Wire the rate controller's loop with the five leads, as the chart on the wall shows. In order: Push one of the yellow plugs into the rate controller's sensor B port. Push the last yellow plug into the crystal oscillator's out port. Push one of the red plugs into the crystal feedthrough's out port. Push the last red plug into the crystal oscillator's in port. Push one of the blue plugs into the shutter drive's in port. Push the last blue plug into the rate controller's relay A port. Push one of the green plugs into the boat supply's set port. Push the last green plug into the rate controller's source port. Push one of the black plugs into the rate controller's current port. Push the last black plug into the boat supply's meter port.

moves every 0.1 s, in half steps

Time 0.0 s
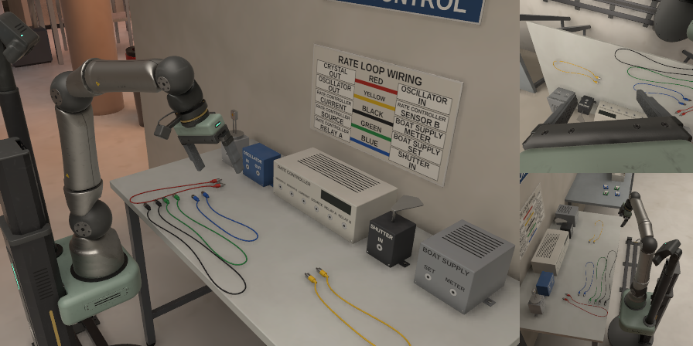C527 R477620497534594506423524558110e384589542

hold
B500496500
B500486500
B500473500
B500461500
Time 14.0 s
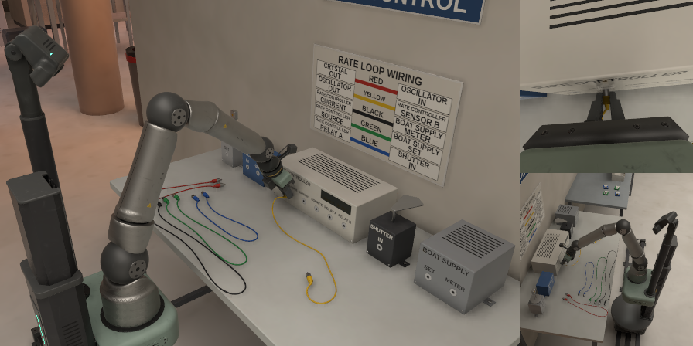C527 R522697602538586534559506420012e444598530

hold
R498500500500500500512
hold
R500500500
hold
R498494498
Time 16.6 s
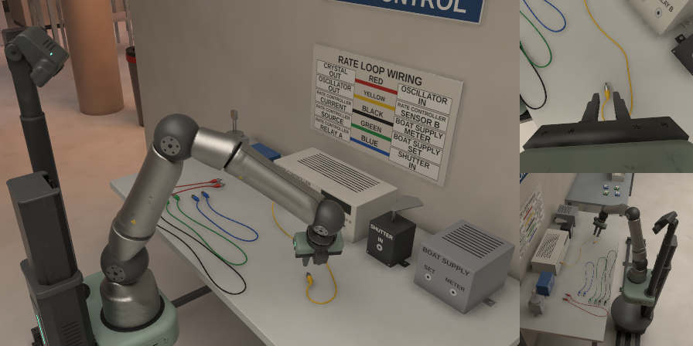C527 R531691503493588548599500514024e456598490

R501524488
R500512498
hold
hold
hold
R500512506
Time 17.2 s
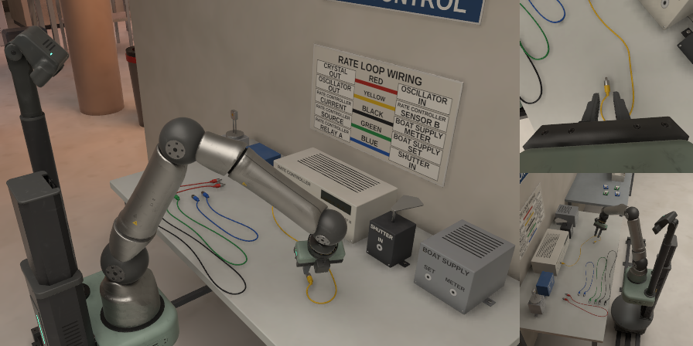C527 R532694501493587548599500515024e458599490

R501524512
R501534516
R499540518
R499538520
R499530518
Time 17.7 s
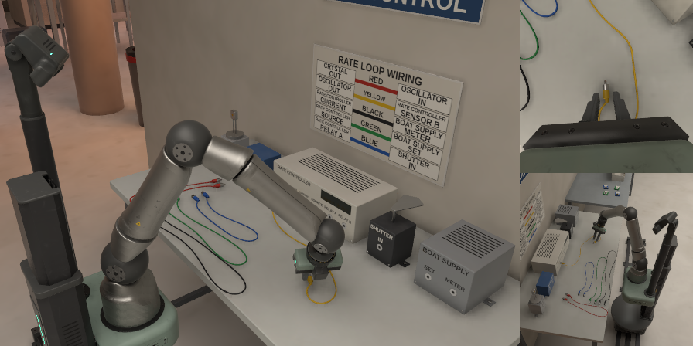C527 R532702505493587548599500515024e462601490

R499520512
R498512506
hold
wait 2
R500500500
R500500500500500500475
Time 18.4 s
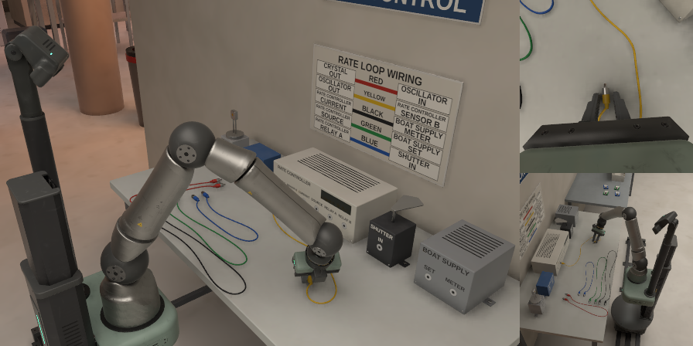C527 R531706507493587548599500515024e463602490

hold
hold
hold
R500498500
R500484500
R500466502
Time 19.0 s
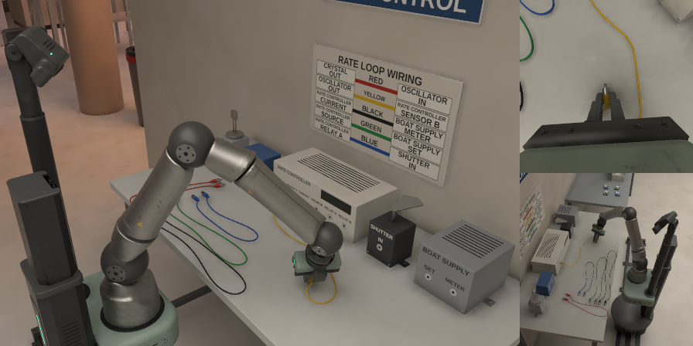C527 R531705507493587548599500515012e462602490

R496442506500502500500
R493426516500506500500
R482430545500512502500
R469446573500518504500
R462472592500522504500
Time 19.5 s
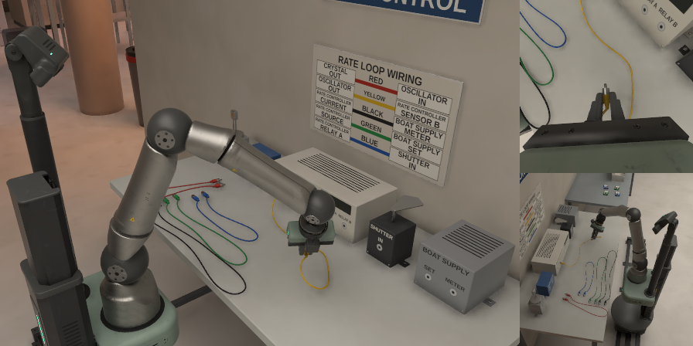C527 R527688517496588548600501506012e449595495

R458494598500526504500
R458504600500526506500
R456504600500526506500
R458504602502526504500
R456504602502526504500
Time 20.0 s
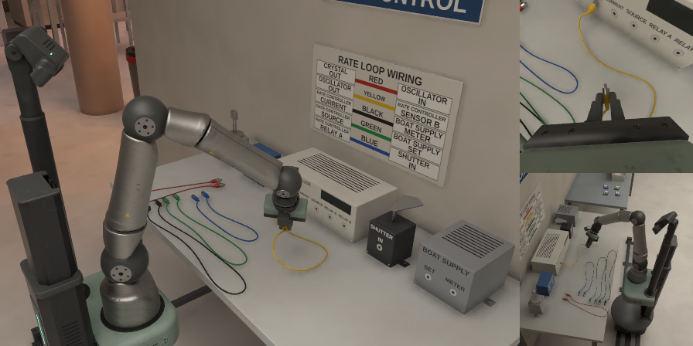C527 R515688545504587548598506481012e436591501

R456504600502528504500
R458504600502528504500
R458504600502526504500
R458504600502526504500
R458504600504526504500
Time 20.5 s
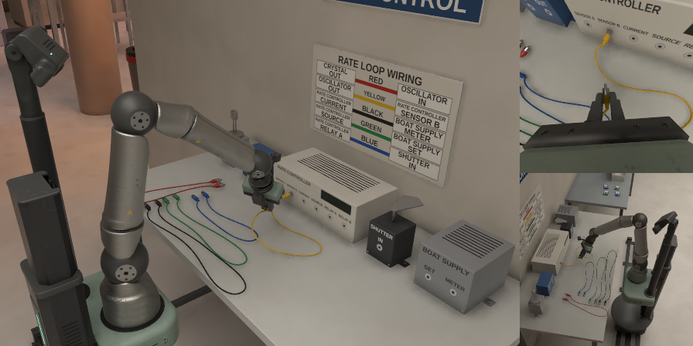C527 R503690573514587547589510456012e430590506

R456504600504526504500
R456504600504526504500
R458502600504526504500
R458504600504528504500
R456506600504528504500
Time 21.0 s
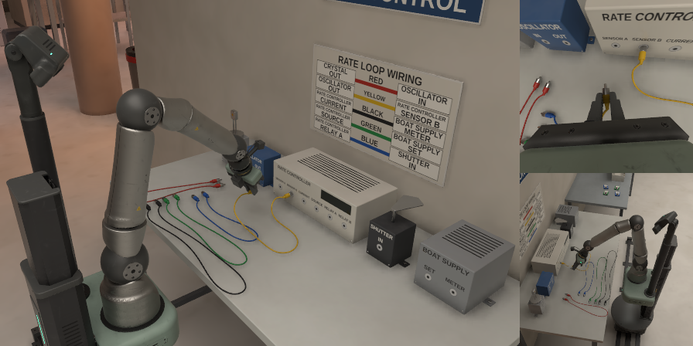C527 R491691601522586546575514436012e431591514

R460506600504526504500
R466508600504524504500
R476514595504522502500
R488518585504518500500
R499518566502510500500
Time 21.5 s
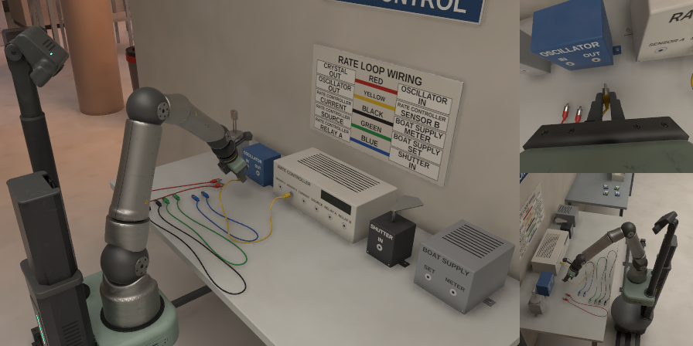C527 R483694627530585543560518422012e431597533

R508516546
R509512526
R505506512
R502502504
hold
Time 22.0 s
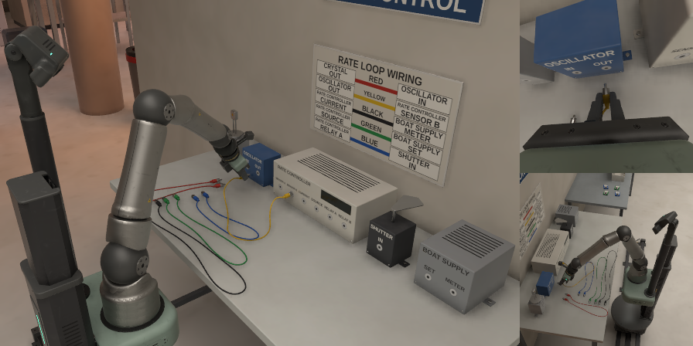C527 R485697634531585542559518421012e433600540

hold
hold
hold
R506500502
R512500505500502502500
R518500509
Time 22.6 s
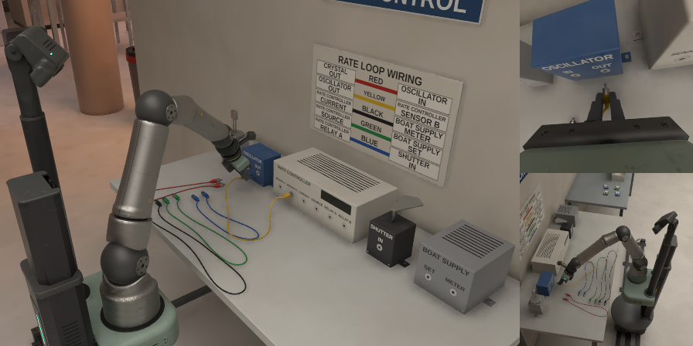C527 R487697635530586542558519421012e434600540

R520498511
R520500509
R516500511
R514500511
R514500509
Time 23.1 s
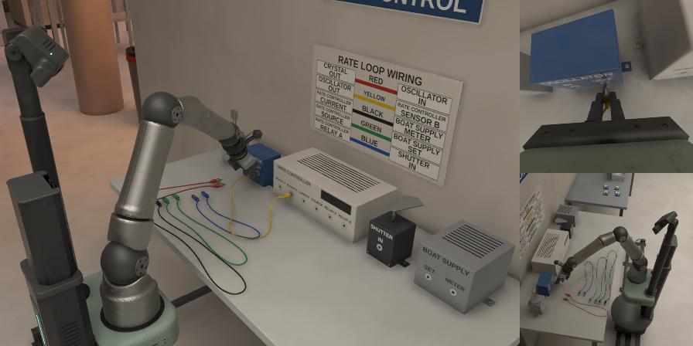C527 R492697638530586542558519421012e438602543

R512500509
R512500509
R516500511
R519500513
R519502515
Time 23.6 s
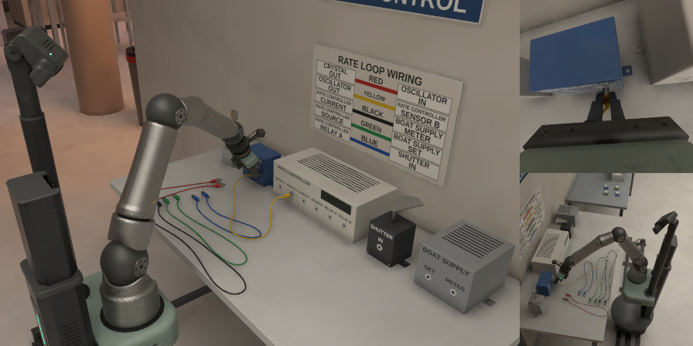C527 R493697639529586541558518421012e440604544

R516500511
hold
hold
R510500508
R504500504
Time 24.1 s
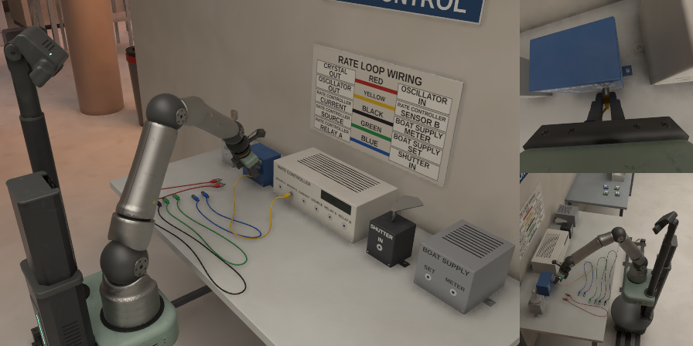C527 R493697639529586541558518421012e440604544

R500500500
R498500498
R496500496
hold
hold
R500500500500500500500
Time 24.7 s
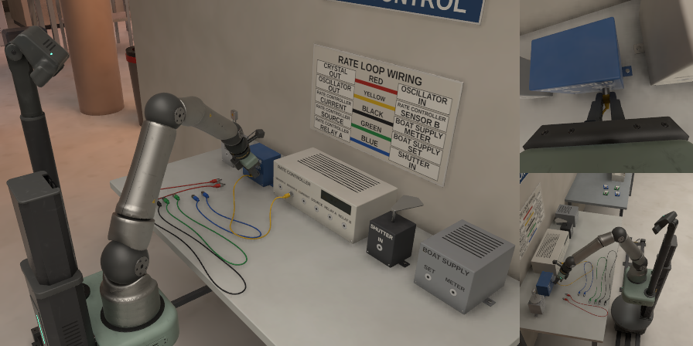C527 R493697639530585543558519421012e439603544

hold
hold
hold
R500500500500500500513
hold
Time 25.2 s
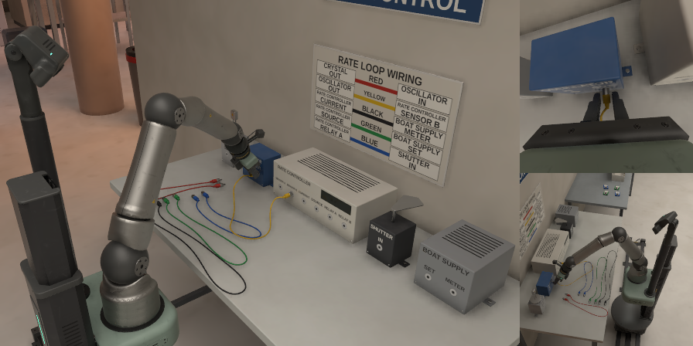C527 R493697639530585543558519421025e439603544

hold
hold
R496494496
R490482488
R479468483498502500500
R463456482496504498500
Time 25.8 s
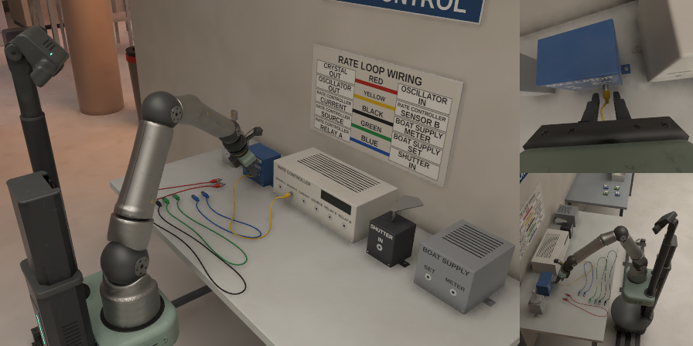C527 R492694638530585543558519421025e436601541

R441454486496508496500
R418468499492514494500
R401488516488518491500
R395500524488518491500
R401508524488518491500
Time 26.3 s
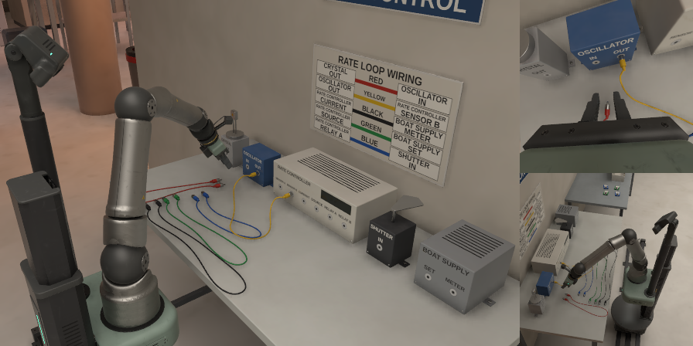C527 R471686638540586532550510414025e420599541

R415518522490518492500
R429526519492514494500
R454530510496508496500
R478530505498504498500
R492522502
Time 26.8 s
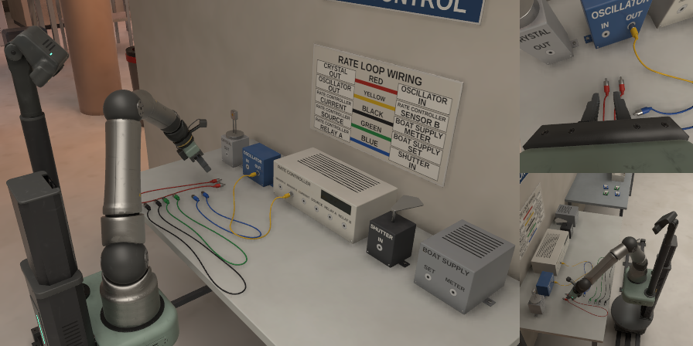C527 R452693642548585520538500408025e412603550

R498512502
hold
hold
hold
R506510502
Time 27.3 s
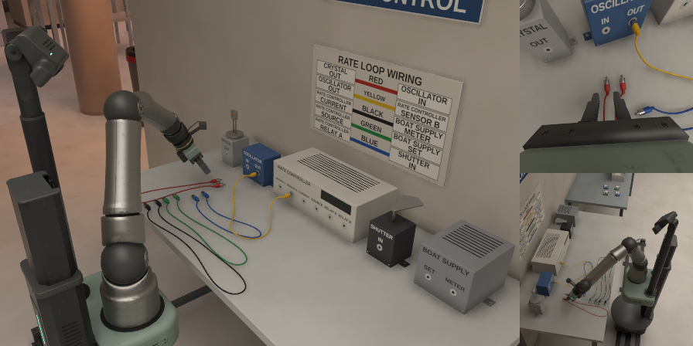C527 R451695642548585520538500408025e411604551

R512524503
R518534505
R522538507
R520536507
R516530505
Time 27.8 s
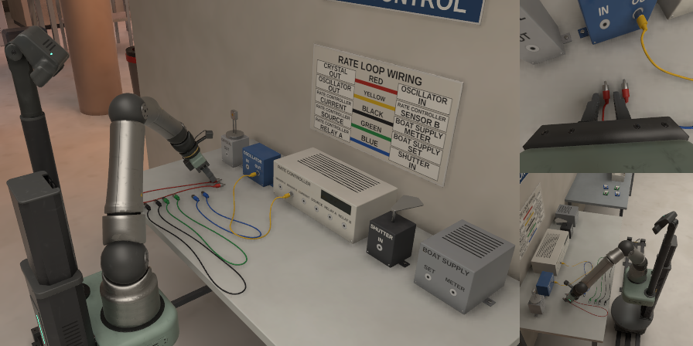C527 R456704644548586520538500408025e413607556

R510518504
R508512504
hold
hold
hold
hold
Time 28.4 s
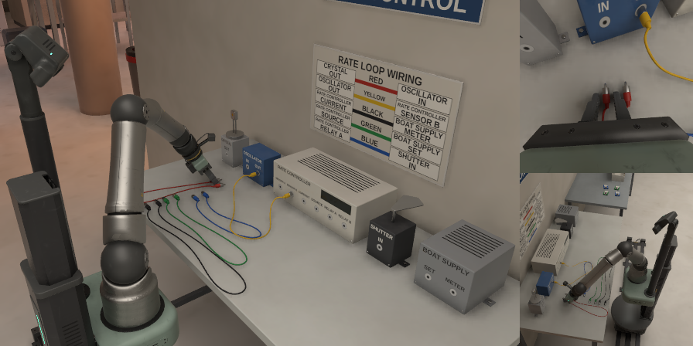C527 R458706645548585520538500408025e413609557

R500500500500500500475
hold
hold
hold
R500498500
R500484500
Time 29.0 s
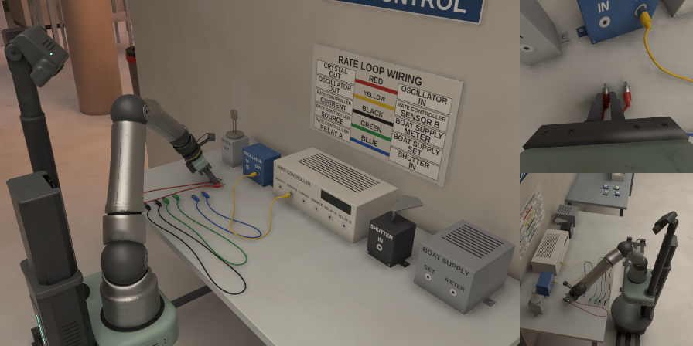C527 R458706645548585520538500408012e413609557

R498464502
R496438508502496502500
R491424522506492504500
R476440557516484511500
R462472592527474517500
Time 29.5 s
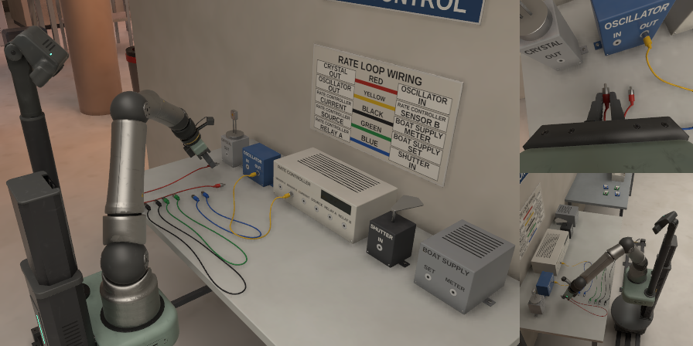C527 R455691651542586529544508411012e416605553

R470502601529472517500
R484522593525476515500
R505532570516486511500
R520528545508494506500
R519518523
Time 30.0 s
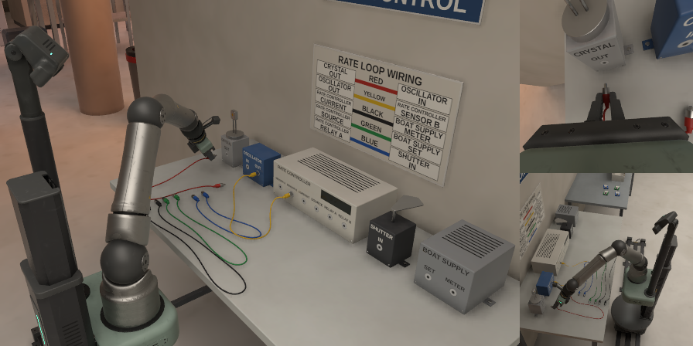C527 R453695672526583550557529423012e424612561

R510510510
hold
hold
hold
R500502500500498500500
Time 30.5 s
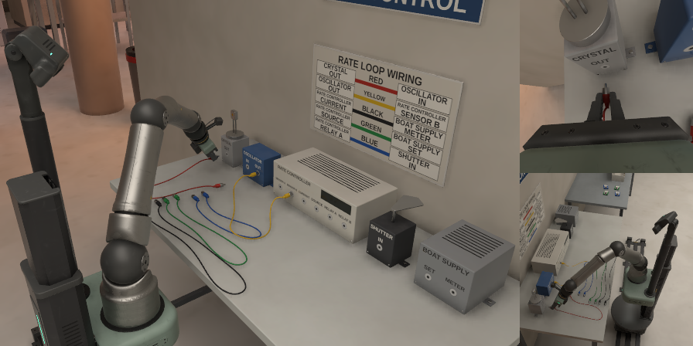C527 R454696674526583550557529423012e425613562

hold
hold
R506500504
R514500507500502500500
R518500511
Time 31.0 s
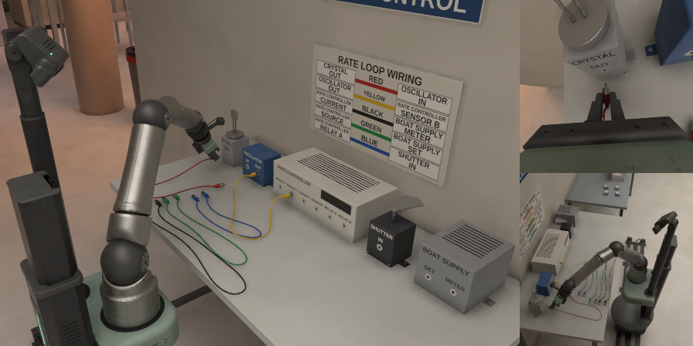C527 R456697675526583550557529423012e426614563

R521500513
R521500513
R516500511
R512500511
R512500509
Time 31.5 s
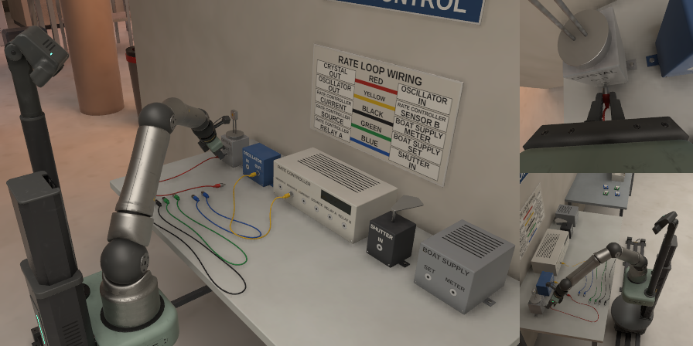C527 R461697678526583550557529423012e429617565

R512500509
R512500509
R516500511
R519502515
R519502515
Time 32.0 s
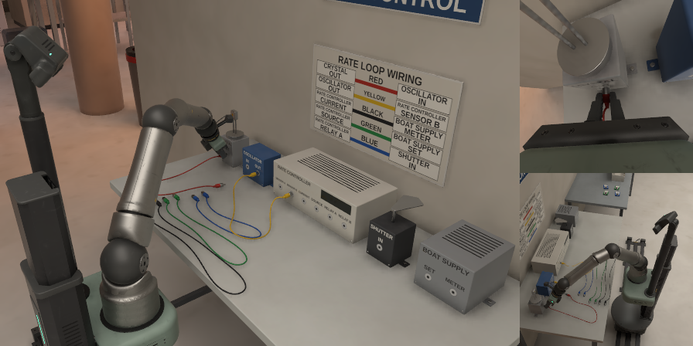C527 R463696680525584549556528423013e431619567

R517502513
hold
hold
R508500508
R504500504
R500500500
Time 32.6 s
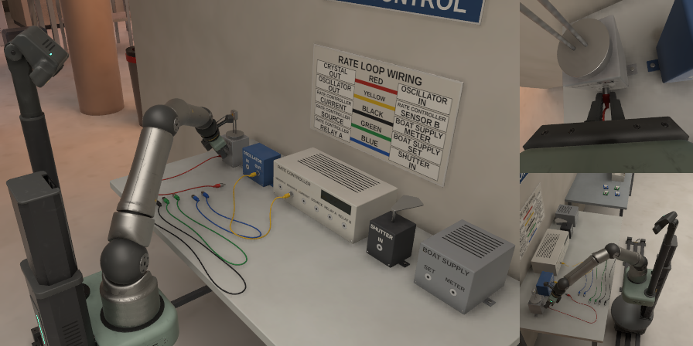C527 R463697680525584549557529423012e431619567

R498500498
R496500498
hold
hold
R500500500500500500500
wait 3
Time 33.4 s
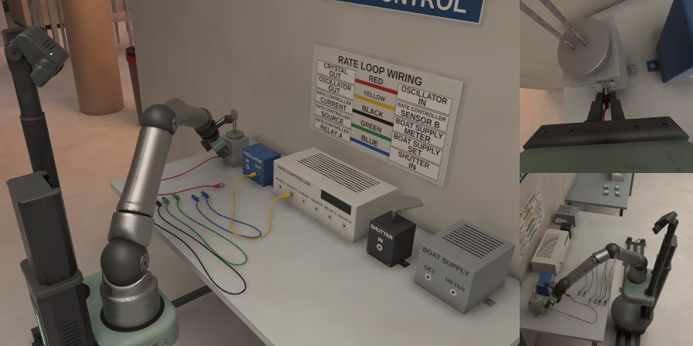C527 R463697680526582550557529423012e430619567

R498500500500500500512
hold
hold
hold
R500494496
R494484488
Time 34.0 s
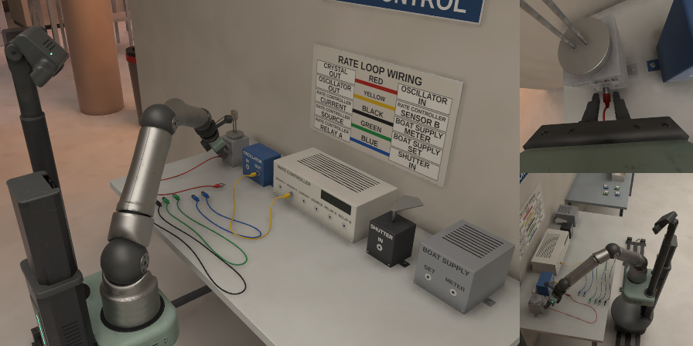C527 R463697680526583550557529423024e430618566

R487470475498500500500
R482458457496502500500
R483456435492506496500
R482470409486512491500
R483486393482518489500
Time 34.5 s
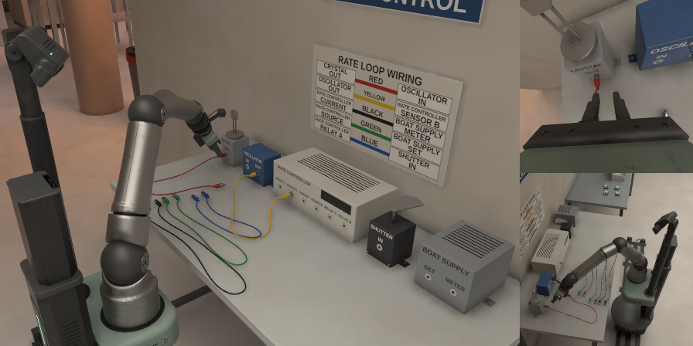C527 R459687664531584544554522419024e424607555

R487498384479520487500
R491508386479520487500
R492516400482518489500
R493524422484514493500
R494534452488508495500
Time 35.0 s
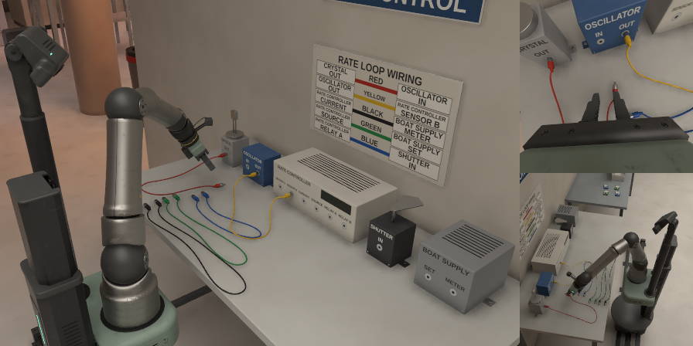C527 R456689636545586523541503409024e415599543

R497534476494506496500
R500522490
R500510498
hold
hold
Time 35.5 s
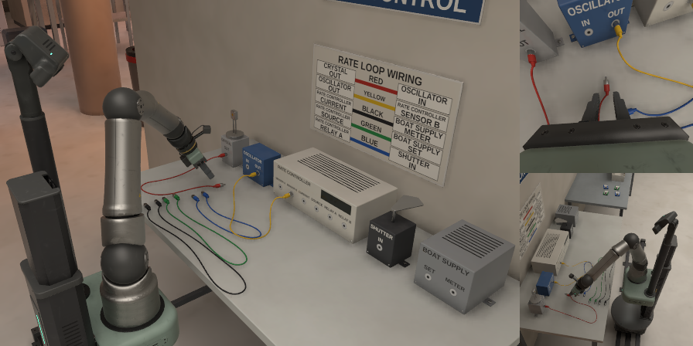C527 R455694633547586520539500408024e413600544

hold
R506510502
R512524503
R518534507
R520538509
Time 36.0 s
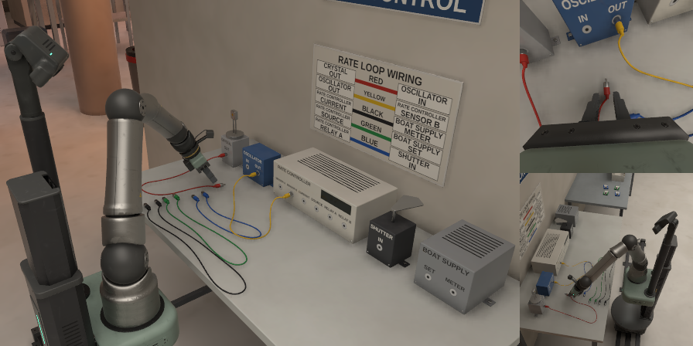C527 R458699634547586520539500408024e414602547

R520536507
R516530505
R510520506
R506512504
hold
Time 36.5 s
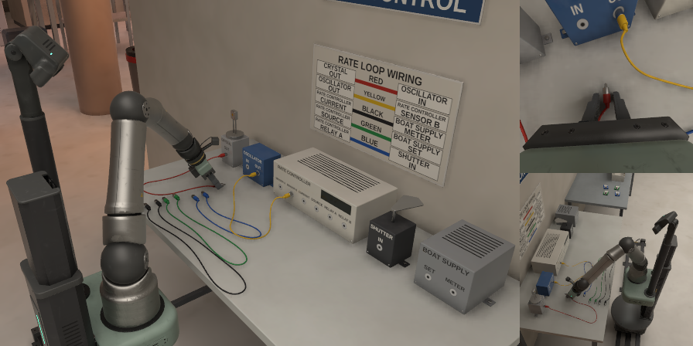C527 R462706636547586520539500408024e415605552

hold
hold
R500500500500500500475
hold
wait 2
R500492500
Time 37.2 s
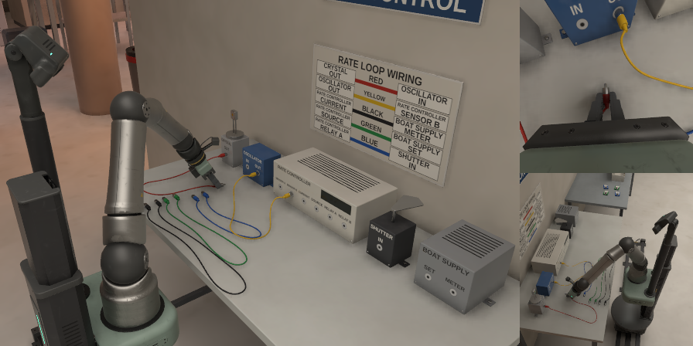C527 R462706636547586520539500408012e415605552

R500478500
R500456500
R502434502502498502500
R510432510508490506500
R525452519518476511500
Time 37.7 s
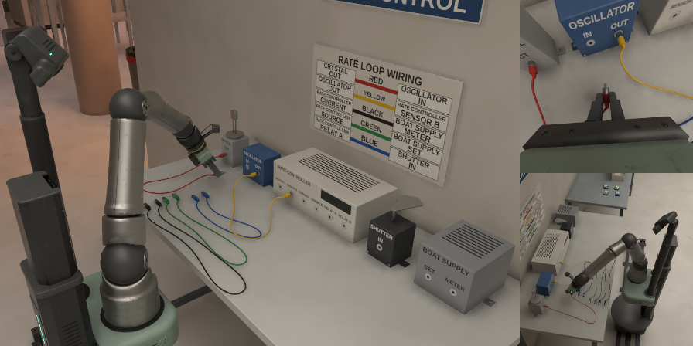C527 R463693637545586524542503409012e417601545

R535482529525470513500
R545512534522474511500
R545528534516482507500
R539528528508490504500
R525518519504496502500
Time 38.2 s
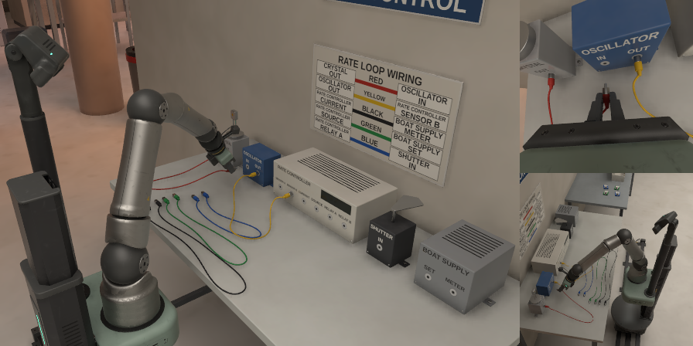C527 R473695645531584545558522421012e429601544

R514510509
R506502504500500500500
hold
hold
hold
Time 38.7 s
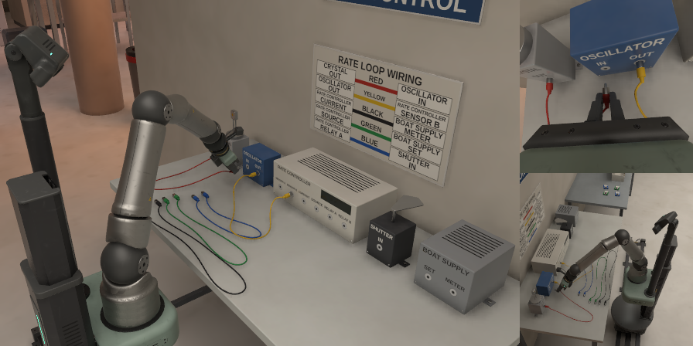C527 R475696647530584546558522422012e431603546

R506502504
R512502507
R516502509502500498500
R518500511
R519500513
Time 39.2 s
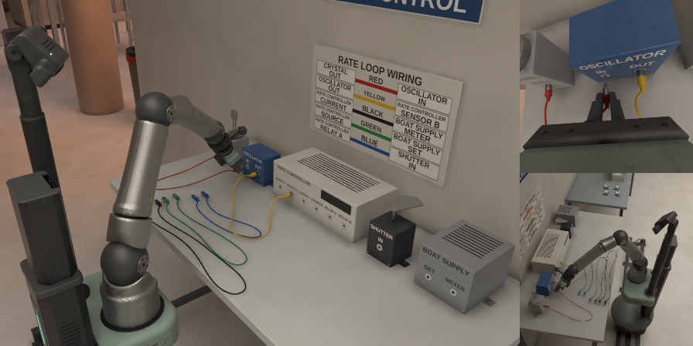C527 R479697649531583547558522422012e432604547

R518500511
R514500509
R512498509
R512500509
R514500511
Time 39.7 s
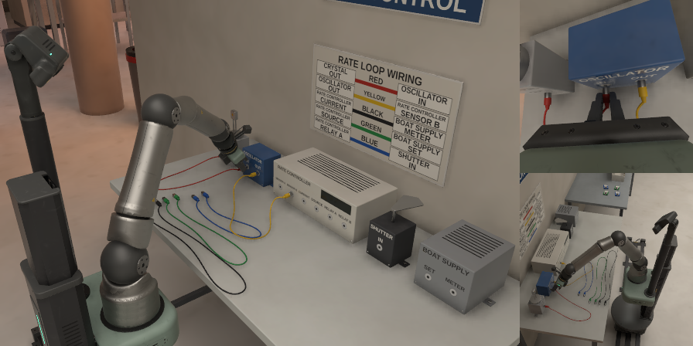C527 R483697651531583546558522422012e435606550

R514500511
R517500513
R517500513
R517500513
hold
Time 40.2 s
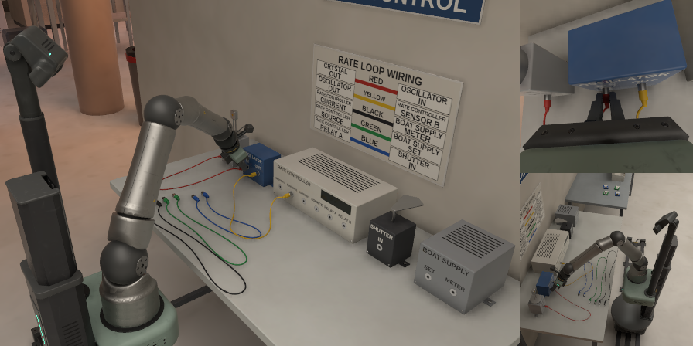C527 R484697652529584545558522422012e437607551

hold
R510500510
R504500504
R500500500
R496500498
hold
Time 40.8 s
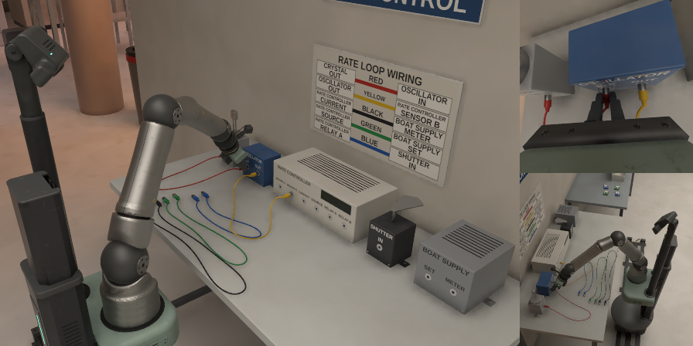C527 R484697652531583547558522422012e436606550

hold
hold
R500500500500500500500
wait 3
R500500500500500500513
hold
hold
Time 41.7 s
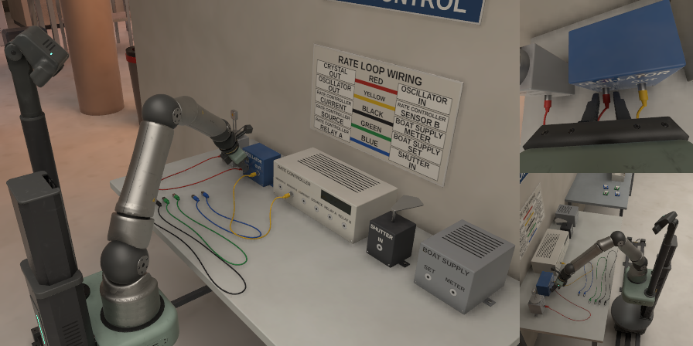C527 R484697652531583547558522422025e436606550

hold
R498494496
R490480488
R481466475500494500500
R470450459498484498500
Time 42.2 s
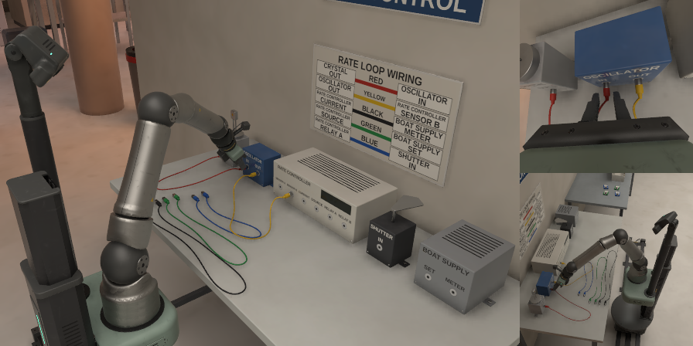C527 R481691648530583548561522424025e434603546

R464450451496470498500
R462472454494452496500
R466494457492440496500
R466500459492438494500
R466502459494438494500
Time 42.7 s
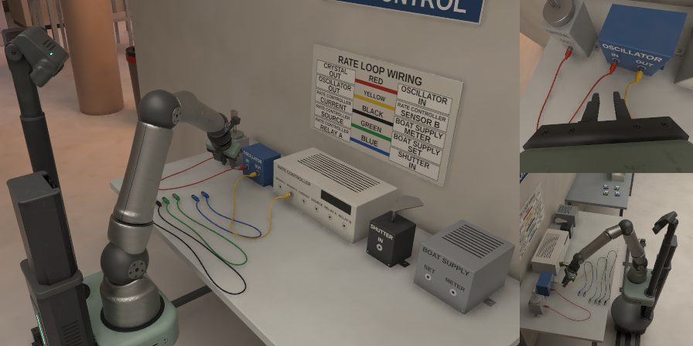C527 R471686636509585552591514461025e439597529

R466504459496436494500
R468504459498436492500
R468504457498438492500
R468502457498436492500
R468502457500436492500
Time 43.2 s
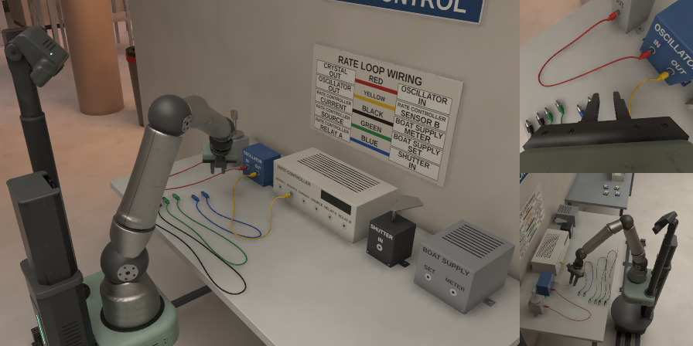C527 R462686625487586549599507514025e447596518

R468506459502440492500
R470510461502444492500
R477518467502452494500
R485532475500466496500
R491536484500480498500
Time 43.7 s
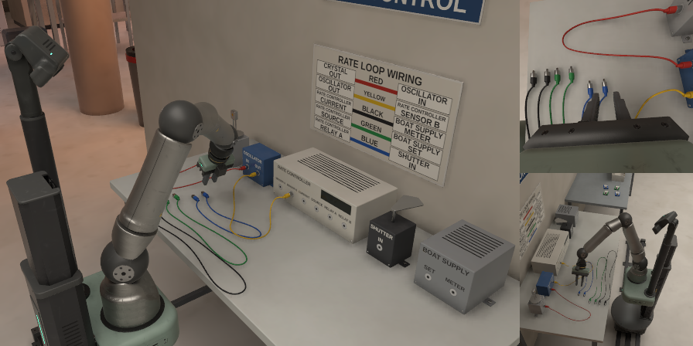C527 R455692615470587539580500559025e454598514

R494524494
R500512500500498500500
R500506500
hold
hold
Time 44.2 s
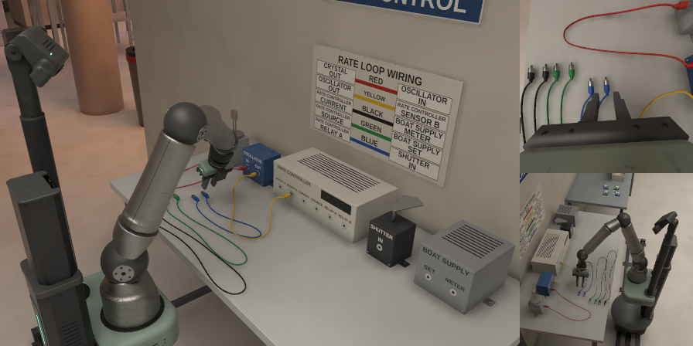C527 R455694614470587539579500561025e456600514

hold
R496510506
R492524510
R491534514
R489538516
R487536517
